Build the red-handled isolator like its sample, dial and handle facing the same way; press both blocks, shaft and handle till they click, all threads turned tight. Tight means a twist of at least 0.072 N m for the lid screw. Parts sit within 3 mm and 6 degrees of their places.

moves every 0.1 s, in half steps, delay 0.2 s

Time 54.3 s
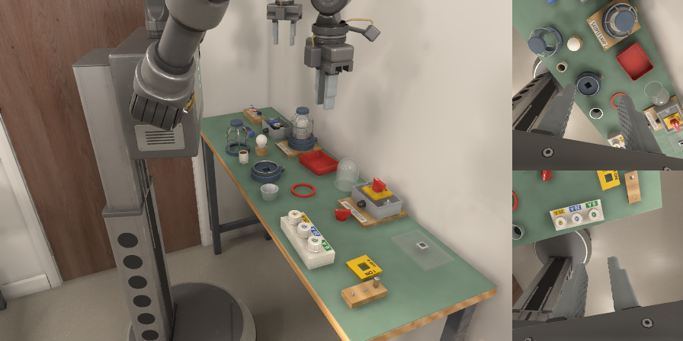C530 R538573445500600500534500406025e490501402 L526574599500600500592500461048e475503637

R504490458507514493500e465504472
R503490448509516491500e458508463
R504490438509520489500e454514457
R503492430511522489500e449520451
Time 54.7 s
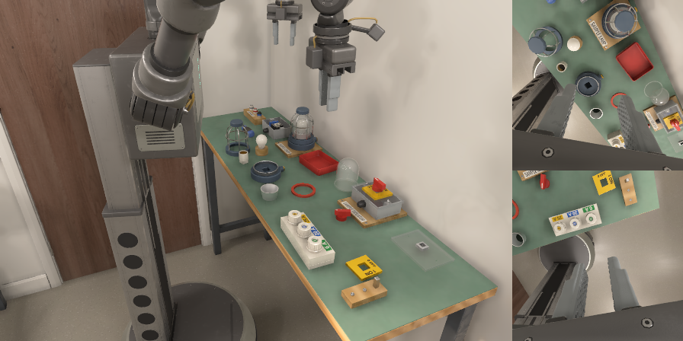C530 R539571439504600503528502404025e485501398 L526574600500600500592500461048e475504637

R502496424515526488500e443526446
R500500420517526488500e440534442
R499506415519528488500e438544439
R497516413521528488500e438554437
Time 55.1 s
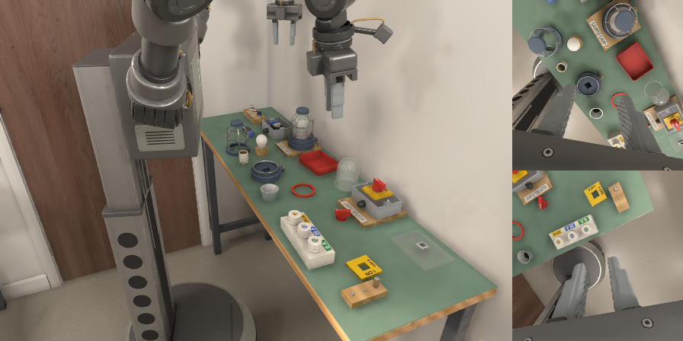C530 R540570425512599511513509401025e475505388 L526574599500600500592500461048e475503637

R496526417523528488500e440564438
R496538419525528489500e442576438
R498550425527524491500e450588441
R503566434529522493500e462598444
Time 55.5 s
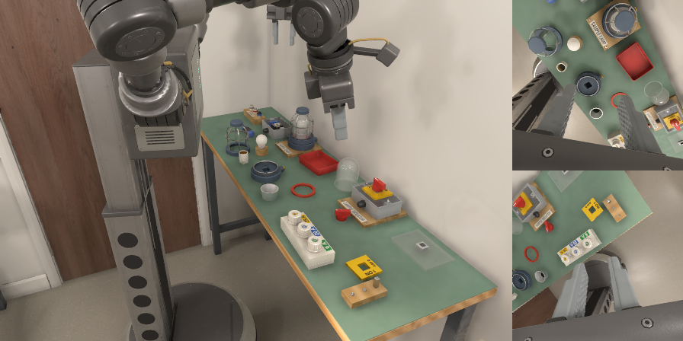C530 R540573408524594523495525403025e462516375 L526574599500600500592500461048e475503637

R506580446529520495500e473604451
R510594459526516497500e484606458
R513604471522512500500
R516612486520508504500
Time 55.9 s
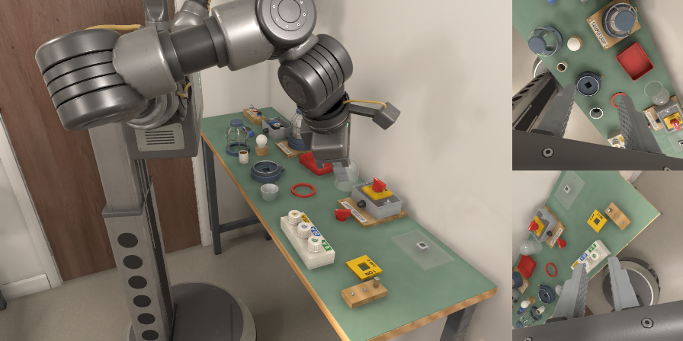C530 R540585394534587537481545412025e454536363 L526574599500600500592500461048e475503637

R520622502517502506500e528606481
R522624518513498507500e541602488
R525622535509492509500e553594497
R525618549505488509500e558582504
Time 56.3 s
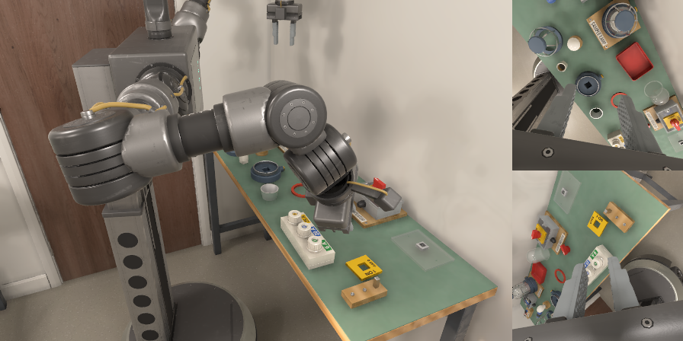C530 R543608390535580548476557422025e456557357 L526574599500600500592500461048e475504637

R526614559503484508500e567576511
R529604569499482508500e579560516
R531590572495478508500e584548525
R527584573491476507500e589540529
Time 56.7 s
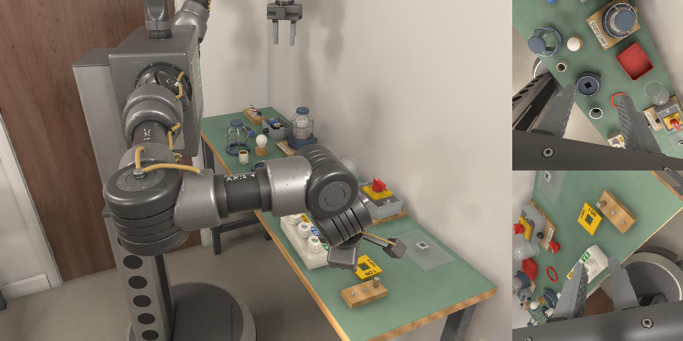C530 R548633400526579555479560423025e469576358 L526574599500600500592500461048e476503637

R525576571487472507500e593524536
R524564563483472504500e589510537
R525552553480472502500e584502541
R522546544478472502500e582498545
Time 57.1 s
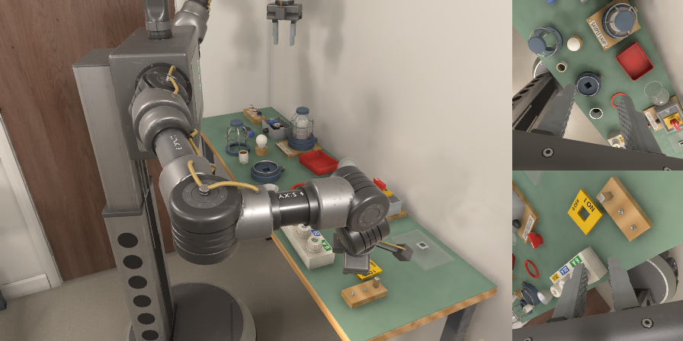C530 R554651415512583554490555417025e486584364 L526574599500600500592500461048e475503637

R523536532476472502500e576482546
R524528521474474499500e574478546
R527516511472476497500e560472542
R526510503472478497500e556470542 L500500500
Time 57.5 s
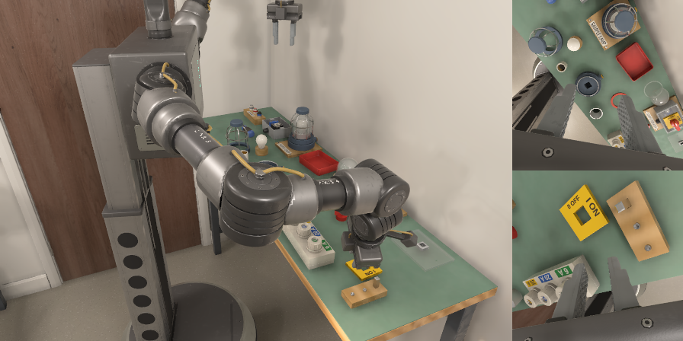C530 R559661424501591542507542410025e503583374 L526574599500600500592500461048e476503637

R525504494472478497500e552466542
R525496489474480495500e544462537
R526494485476484496500e537462534
R524492482478486496500e531464529
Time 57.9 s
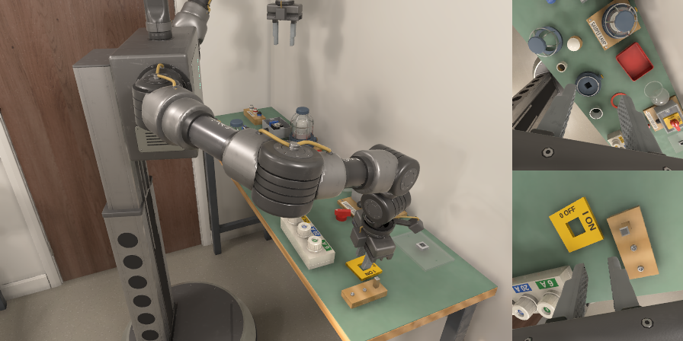C530 R565663425497597524523524406025e515577382 L526574599500600500592500461048e475504637

R522490482480488496500e525470527
R518488484482490496500e518476520
R516490486486492497500e516480522
R509494489490494499500
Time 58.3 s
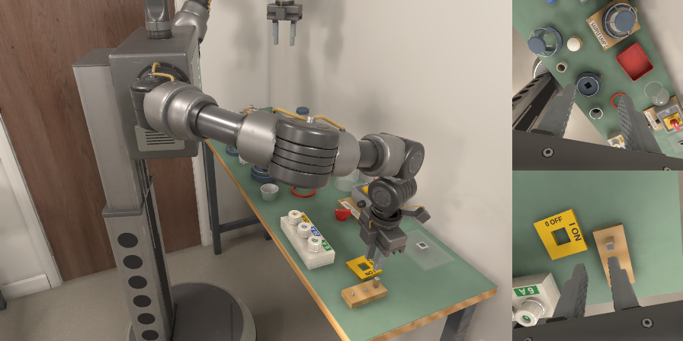C530 R570662422499600508534508406025e521570389 L526574599500600500592500461048e476503637

R507492493494498499500
R502498496
hold
hold
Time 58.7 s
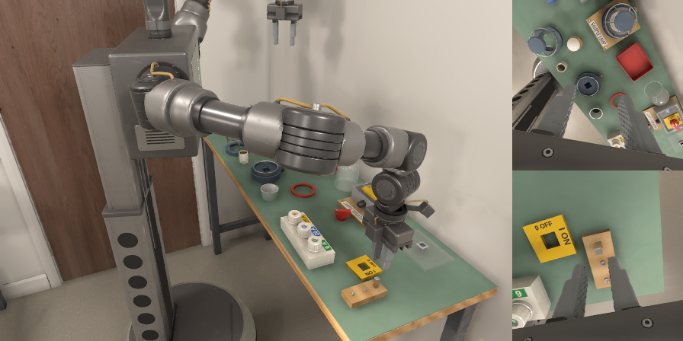C530 R572660419500600501538501407025e524567392 L526574599500600500592500461048e476503637

R500516502
R500532502
R498544500
R498548500
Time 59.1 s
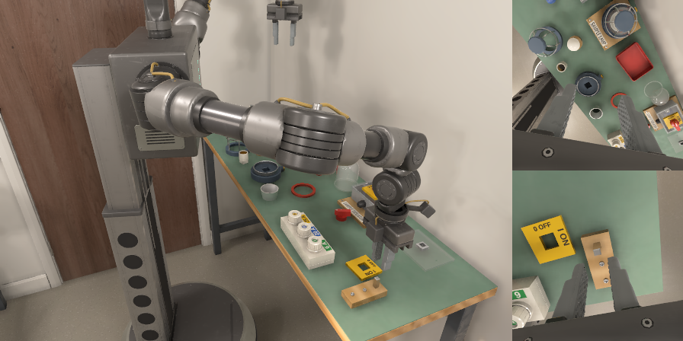C530 R573661419500600500537500407025e524567392 L526574599500600500592500461048e476503637

R500546500
R500538500
R500528500
R500520500
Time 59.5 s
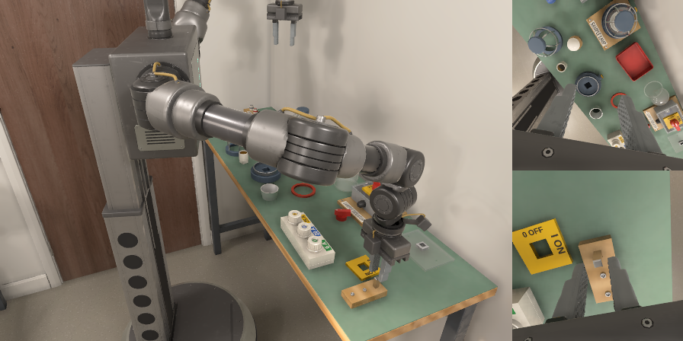C530 R572670419500600500537500407025e525573393 L526574599500600500592500461048e476503637

R500512500
hold
hold
hold
